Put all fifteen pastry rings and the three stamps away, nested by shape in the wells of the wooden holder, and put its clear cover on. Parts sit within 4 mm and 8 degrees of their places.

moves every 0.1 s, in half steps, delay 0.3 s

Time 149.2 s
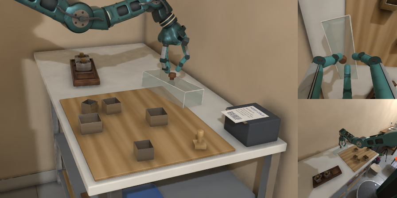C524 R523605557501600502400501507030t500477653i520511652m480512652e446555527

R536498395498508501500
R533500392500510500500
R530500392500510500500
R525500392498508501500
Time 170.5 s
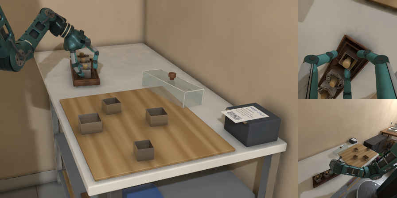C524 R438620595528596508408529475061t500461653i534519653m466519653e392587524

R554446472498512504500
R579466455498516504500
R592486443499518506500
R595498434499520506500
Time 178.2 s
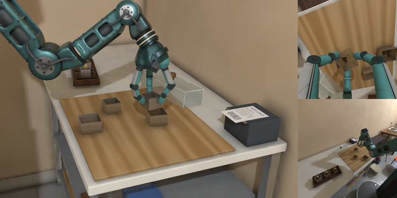C524 R505604494500600499407500538046t500468652i524514651m472516652e432580494

R471500613503470501500i497497499m507493498
R467500610501470502500i497497499m507493497
R460500608500470500500t500507498i497497499m507493497
R456500606502468499500i497497499m507493497
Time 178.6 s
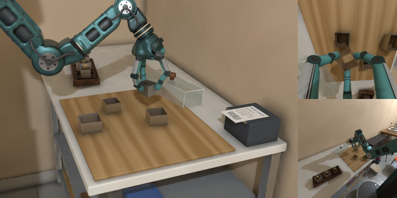C524 R501604518500600499401500516046t500468652i524514651m472516652e430580503

R450500603503468501500i497497499m507493497
R444498602501470502500i497497499m507493497
R440498600500470500500i497497499m507493497
R437500595502470499500i497497499m507493498
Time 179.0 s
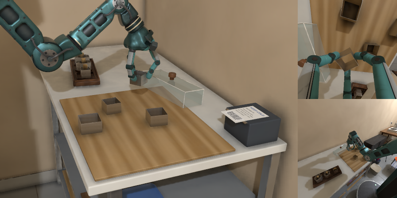C524 R493605541500600499400500494046t500468652i525514651m472516652e426581512

R430500592503468501500i497497499m507493498
R425500588501468502500i497497499m507493498
R422500583501470502500i497497499m507492497
R418500581501470502500i497497499m507492497
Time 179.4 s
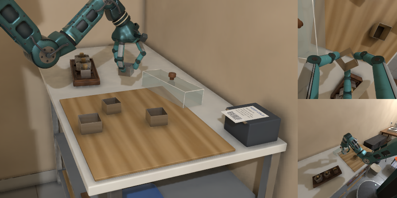C524 R480605561501600499404500472046t500468652i525514651m472516652e420581519

R414500576501468502500i497497499m507492497
R409500573500468500500i497497499m507492497
R407500567500470500500i497497499m507492497
R409500558501472502500i497497499m507492497
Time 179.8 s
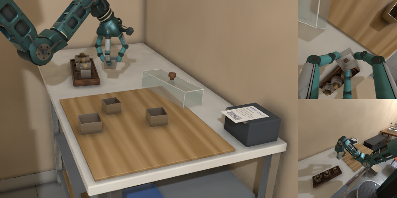C524 R463604579500600500413500451046t500468652i525514651m472516652e414581525

R423504546501476502500i497497499m507492497
R442510533501482502500i497497499m507492497
R466510518501490502500i497497499m507492497
R487506506i497497499m507492497
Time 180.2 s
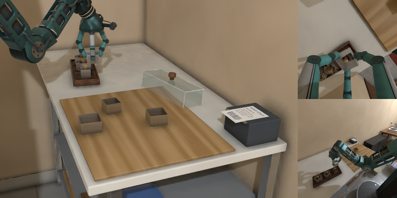C524 R445605592500600499425500434046t500468652i525514652m472516652e406581530

R498502501500498500500i497497499m507492497
Ri497496499m507492497
R500500500i498496499m507492497
Ri498496499m507492497
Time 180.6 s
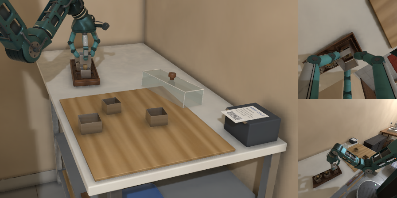C524 R439606595500600500429500429046t500468652i525514652m472516652e403582531

Ri498496499m507492497
Ri498496499m506492497
Ri498496499m506492497
R499508498i498496499m506492497
R494522499i498496499m507492497
R494534499i498496498m507492497
R496540501i498496498m506492497
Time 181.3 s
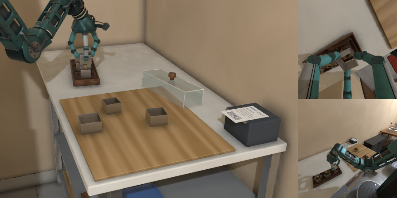C524 R439607595500600500430500429046t500468652i525514652m472516652e403582531

R500540500i498496499m506492497
R500538500502500499500i498496499m506492497
R500536500i498496499m507492497
R500534500i498496499m506492497
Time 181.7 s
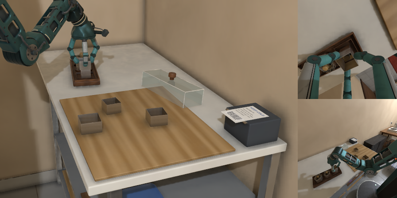C524 R438614595500600499430499429046t500468652i525514651m472516652e401584529

R500526500i498496499m506492497
R499514498i498496499m506492497
R500504500i498496499m506492498
R500502500i498496499m507492497
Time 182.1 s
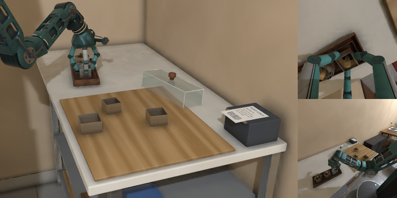C524 R438621595500600500430500429046t500468652i525514651m472516652e400585526

Ri498496499m507492497
Ri498496499m507492497
Ri498496499m507492497
Rt500503499i499498500m503496499
R500504500t500501500i500500501m500500501
Rt500499500i501501500m499500500
R500502500t500498500i502501500m499501500
R500498500t500498500m498501500
Rt500497500i503502500m498501500
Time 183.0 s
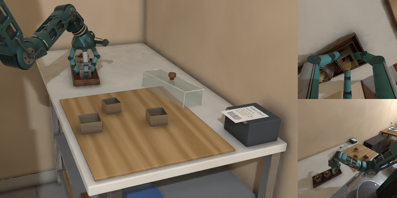C524 R438622595501600500430501429047t500468652i525514652m471517652e400586525

R500484500t500492500i509505500m492504500
R500464500t500492500i510506501m493504500
R509444492500506500500m495503500
R524434479500518500500
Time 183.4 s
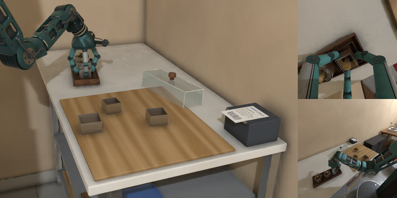C524 R438622595500600500430500429051t500465652i527515652m469518652e400586525

R538444464500528500500t500499500i502501500
R548468450498534501500
R554488441498536501500
R554496438498536501500
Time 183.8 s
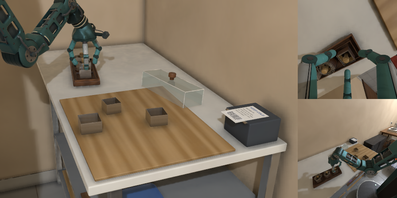C524 R440612593501600500426501433068t500457652i536521653m463521652e401584528

R550500436500536500500
R547500434499538498500
R544500433499538498500
R543500432498536501500
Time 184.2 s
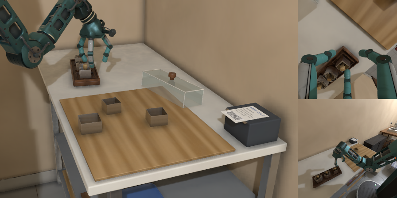C524 R450608582500600500412500453069t500457652i537521652m463521652e405584525

R539502429498536501500
R536500429499536498500
R533500428499538498500
R529500426500538500500
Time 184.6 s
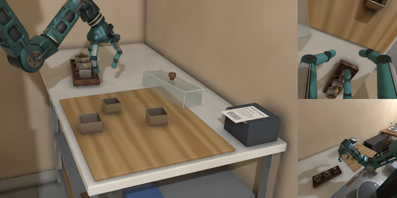C524 R460608568500600500402500478069t500457652i537521652m463521652e408586520

R526500426498536501500
R524500425497536499500
R519500426499536498500
R516504425500536500500
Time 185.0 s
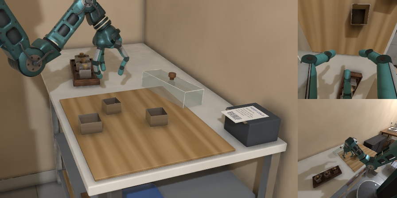C524 R467608553500600501400500506069t500457652i537521652m463521652e410587515

R513512428498536501500
R509524433498536501500
R506532445499530498500
R504534461499522498500
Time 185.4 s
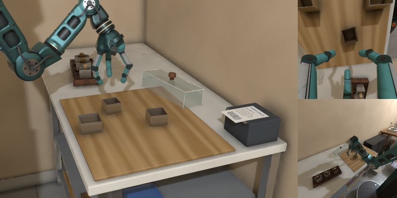C524 R471608537500600501405500531069t500457652i537521652m463521652e411588510

R503526476497514499500
R500514490498506501500
hold
hold
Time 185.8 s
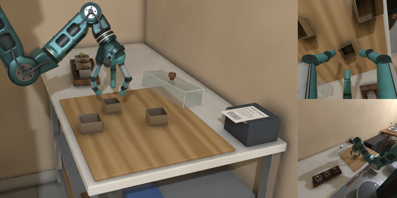C524 R472614525500600501414500551069t500457652i537521652m463521652e409590505

R500500500
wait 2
R498520504
R496540505
R495546503
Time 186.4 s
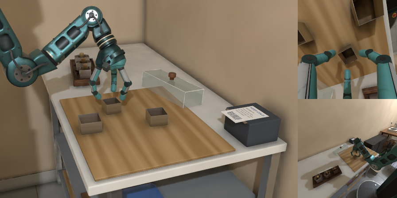C524 R473616524500600500415500553069t500457652i537521652m463521652e408590504

R498538501
R500524500
hold
hold
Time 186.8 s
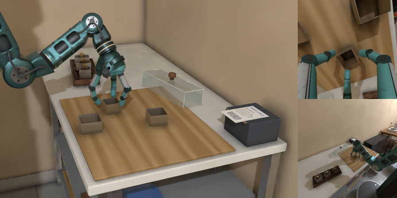C524 R472622525499600500415500553069t500457652i537521652m463521652e406591503

hold
Rt500505500i495497500m505497500
Rt500511500i490495500m510494500
Rt500503499i496498499m504498499
Rt500506499i492496498m508495498
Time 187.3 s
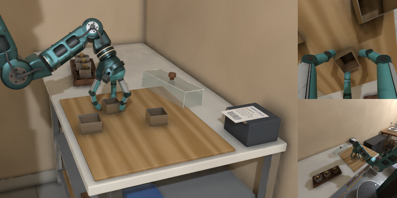C524 R472625525500600500415500553069t500457652i537521652m463521652e405592502

Ri494496498m508496498
Rt500507499i493496498
Rt500507498i495497499m508496498
hold
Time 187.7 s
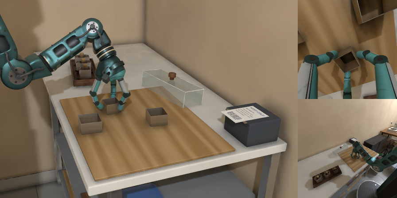C524 R472625525500600500415500553056t500462652i530517652m468518652e405592502

hold
Rt500507499
R500498500
hold
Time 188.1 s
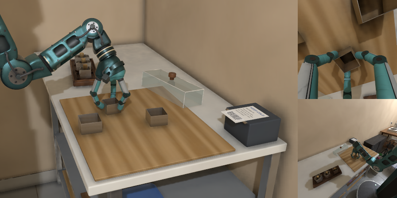C524 R472625525500600500415500553053t500464652i527516651m469518652e404592502

R501488502
R500474500
R500458500
R500448500
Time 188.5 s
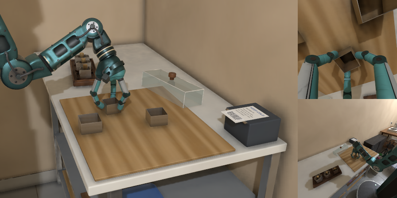C524 R472625525500600500415500553053t500464652i527516651m469518652e405592502

R500448500
R500460500
R500474500
Ri496497499m507494498
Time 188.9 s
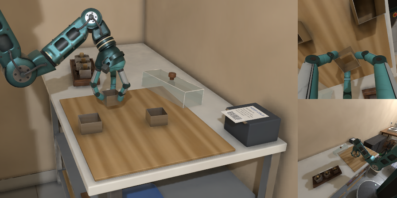C524 R472616525500600500415500553053t500464652i527516651m469518652e407591504

Ri496497499m507494498
Ri496497499m507494498
Ri496497499m507494498
R500492507500496500500i496497499m507494498
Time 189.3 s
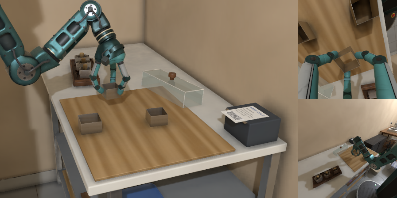C524 R472612525500600500415500553053t500464652i527516651m469518652e410590505

R499480520500488500500i496497499m507494498
R497470538500478500500i496496498m507494498
R494466558500468500500i496496498m507494498
R490474570500464500500i496496498m507494498
R486484575502462499500i497497499m507494498
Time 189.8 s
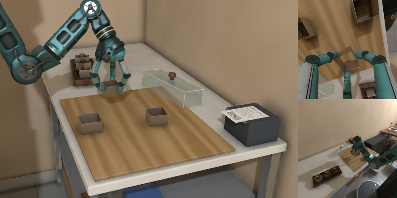C524 R472609527500600500412500548053t500464652i527516652m469518652e410589506

R482494576500462500500i497497499m506494498
R479498575500462500500t500507498i497496499m506494498
R476500575501462502500i496496499m506493498
R475500573503462501500i496496499m506493498
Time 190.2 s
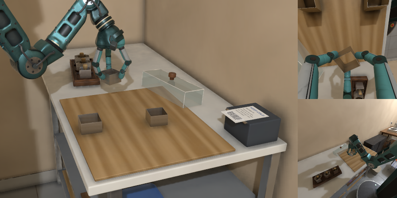C524 R470605542500600500403500524053t500464652i527516651m469518652e412587512

R471498574502462499500i496496499m506493498
R468498573502462499500i496496498m506493498
R464500571500462500500i497496498m506493498
R461500571501462502500i497496498m506493498
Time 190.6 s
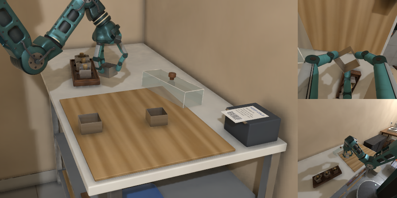C524 R465605557500600500400500497053t500464652i527516652m469518652e411586517

R458500570501462502500i497496499m506493498
R455498568503462501500i497496499m506493498
R452500565502462499500i497496499m506493498
R450500564500462500500i497496499m506493498
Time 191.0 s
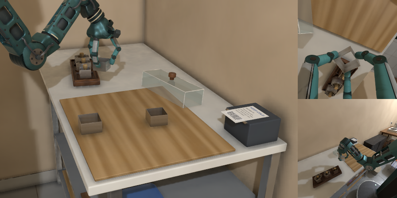C524 R457605572500600499405500470053t500464652i527516651m469518652e409584523

R448500562501462502500i497496499m506493498
R448500558501464502500i497496499m506493498
R454504546503470501500i497496499m506493498
R467508533502478499500i497496499m506493498
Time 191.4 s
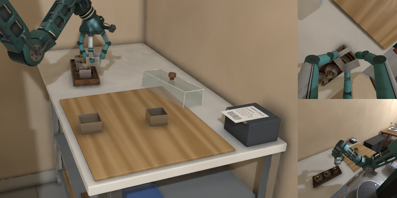C524 R447605586500600499417500445053t500464652i528516651m469518652e406583528

R479510519500488500500i497496499m506493498
Ri497496499m506493498
R498502501501500502500i497496499m506493498
Ri497496499m506493498
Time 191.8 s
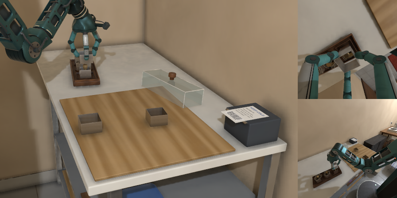C524 R439606595501600500429500429053t500464652i528516651m469518652e403582531

Ri497496499m506493498
Ri497496499m506493498
Ri497496499m506493498
Ri497496498m506493498
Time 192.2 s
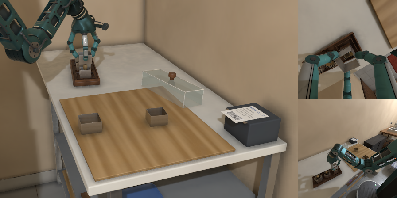C524 R438607595500600500430500429053t500464652i528516651m469518652e402582531

Ri497496498m506493498
Ri497496499m506493498
R500502500i497496499m506493498
R498514501501500497500i497496499m506493498
R496530501i497496499m506493498
R496538498499500498500i497496499m506493498
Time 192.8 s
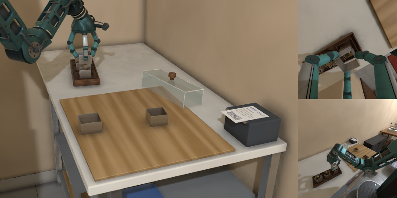C524 R438607595500600500430500429053t500464652i527516651m469518652e402582531

R499540498i497496499m506493498
R500538500i497496499m506493498
R500538500i497496499m506493498
R499536498i497496499m506493498
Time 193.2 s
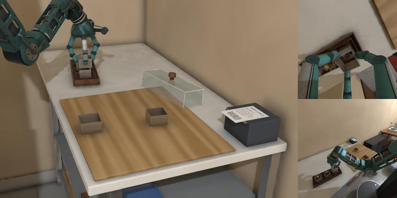C524 R438612595501600500430500429053t500464652i528516651m469518652e401584529

R500532500i497496499m506493498
R500520500i497496499m506493498
R500508500i497496499m506493498
Ri497496499m506493498
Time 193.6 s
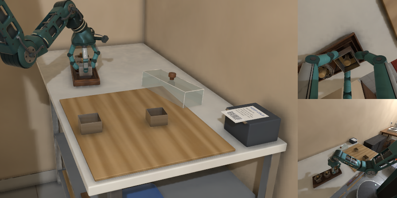C524 R438620595501600499430500429053t500464652i528516651m469518652e400585526

Ri497496499m506493498
Ri497496499m506493498
Ri497496499m506493498
Ri497496499m506493498
Ri498496499m506493498
R499502498i498496499m506493498
Ri498496499m506493498
Ri498496498m506493498
Ri498496499m506493498
Ri498496499m506493498
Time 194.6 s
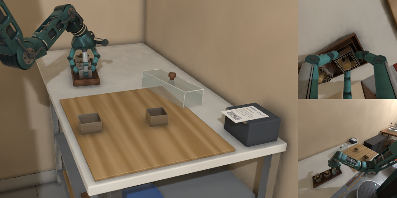C524 R438622595501600500430501429053t500464652i527516651m469518652e400586526

Ri498495499m506493498
R500502500t500503499i499498499m503497499
R500504500t500499500i499500500m501500500
Ri501500500m499500500
R500502500t500499500i502501500m498501500
Rt500498500i503501500m498501500
R500496500t500497500i503502500m497501500
R500482500t500491500i509505501m493504500
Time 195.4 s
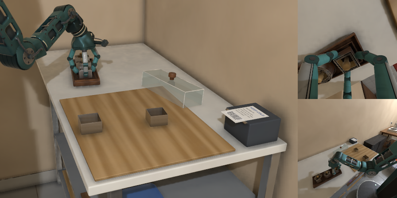C524 R438623595501600500430500429055t500462652i528516651m468518652e399586525

R500462500i510506501m493504500
R514444495500506500500
R536432485500518500500
R561442472500528500500
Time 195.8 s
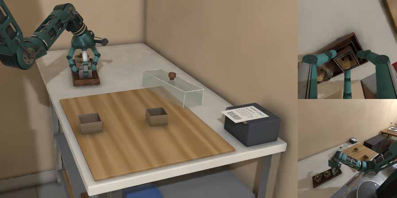C524 R438621595501600499430500429066t500456652i534519651m464521652e400586526

R579468460500534500500
R590490450498538501500
R591498445500540500500
R588500441500538500500
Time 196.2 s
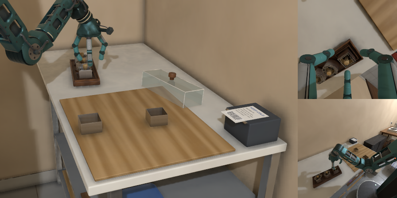C524 R446609591501600500420501440076t500453652i540523652m460523652e404583529

R583500438499538498500
R580500433499538498500
R578500429500538500500
R575500426500538500500
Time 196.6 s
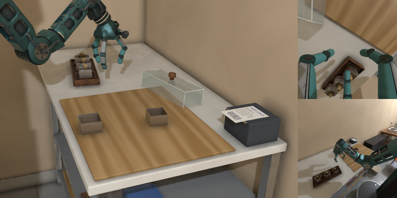C524 R465608579500600500407500464076t500453652i540523652m460523652e411581527

R573500423499538498500
R568500419499538498500
R564500417500538500500
R560500415500538500500
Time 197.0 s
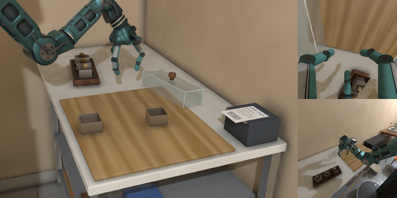C524 R481608564500600500400500491076t500453652i540523652m460523652e419580523

R558498411499538498500
R553500408499538498500
R547500407500538500500
R543500404500538500500
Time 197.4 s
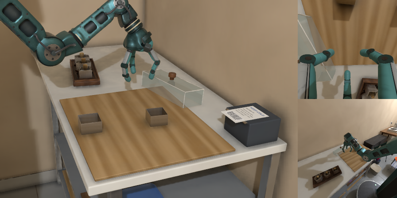C524 R494608547500600500402500518076t500453652i540523652m460523652e426579518

R541500401499538498500
R535510403499538498500
R528522407500536500500
R523532424500530500500
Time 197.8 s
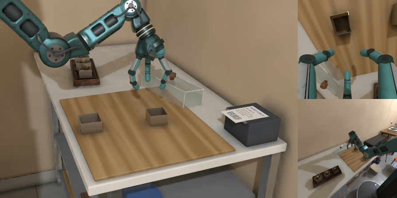C524 R504608527500600500410500544076t500453652i540523652m460523652e432577511

R516534445497522499500
R506528469497514499500
R501516487
hold
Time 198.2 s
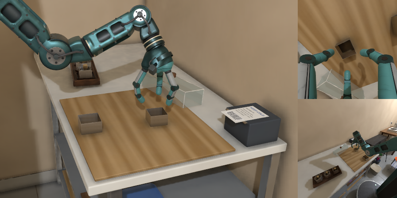C524 R509613509500600501424499564076t500453652i540523652m460523652e435576504

hold
hold
hold
hold
hold
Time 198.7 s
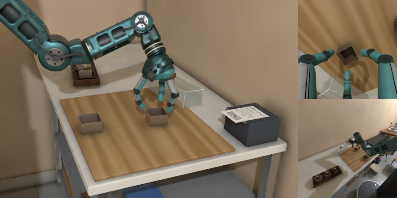C524 R510616507500600500426500568076t500453652i540523652m460523652e435577503

R501500502
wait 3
R499518503
R498538504
R498546504
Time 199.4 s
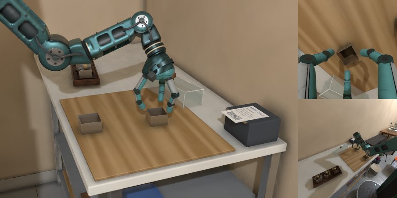C524 R510616507500600500426500567076t500453652i540523652m460523652e435577503

R498538501
R500522500
hold
hold
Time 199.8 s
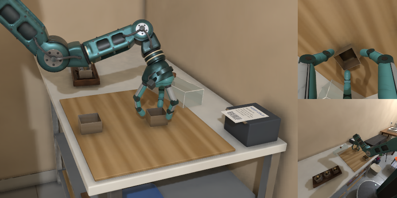C524 R510623507500600500426500567077t500453652i540523652m460523652e434578503

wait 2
Rt500503500i498499500m502499500
Rt500508500i493496500m507496500
Rt500512500i490494500m510494500
Rt500503500i496497500m505497500
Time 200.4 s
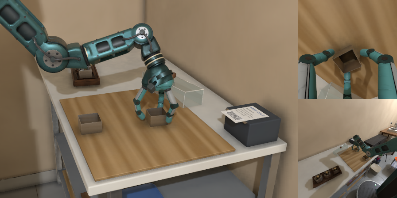C524 R510625507500600500426500567076t500453652i540523652m460523652e434578503

Rt500505498i493496498m508495498
Rt500505498i494497498
Rt500508498i493496498m509495497
Rt500508499m509495498
